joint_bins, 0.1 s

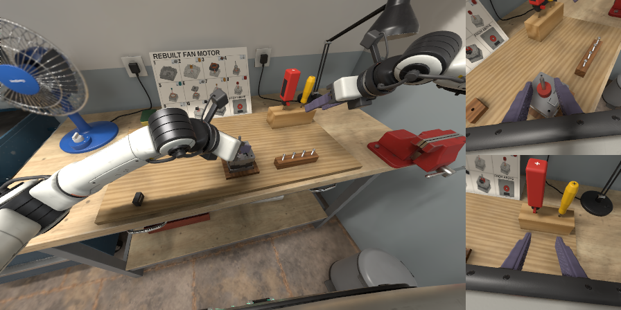R joints 127 71 -120 110 -104 53 39, 586 -347 1071, 70 8 -71, 11 -99 0, 53. L joints 64 21 -64 116 -138 76 39, 500 -74 1008, 55 -52 -66, -69 -73 0, 47. Torso joints 361. Base. Camera 150 -10 1331, 69 -9 -72, -12 -99 0

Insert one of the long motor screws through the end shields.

128 124 129 129 133 135 130 49 132 128 131 130 133 133 129 94 128 128 128 128
